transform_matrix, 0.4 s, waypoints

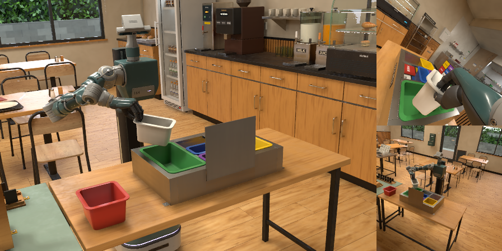R 536 -199 270, 20 40 -89, 45 77 45, 0, tips 16 40 123, 20 55 125, 4 53 124, -12 49 121, -27 52 109. Base. Camera 2056 -808 756, -83 47 -31, 50 86 -4
matrix: -0.872 0.447 0.199 0.536 0.489 0.774 0.403 -0.199 0.026 0.449 -0.893 0.270; gripper: 0.000; thumb: 0.016 0.040 0.123; index: 0.020 0.055 0.125; middle: 0.004 0.053 0.124; ring: -0.012 0.049 0.121; little: -0.027 0.052 0.109
base: 0.000 0.000 0.000

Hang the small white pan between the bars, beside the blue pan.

matrix: -0.981 0.182 0.073 0.540 0.194 0.859 0.474 -0.110 0.023 0.479 -0.878 0.270; thumb: 0.014 0.053 0.118; index: 0.020 0.044 0.120; middle: 0.004 0.050 0.123; ring: -0.012 0.047 0.120
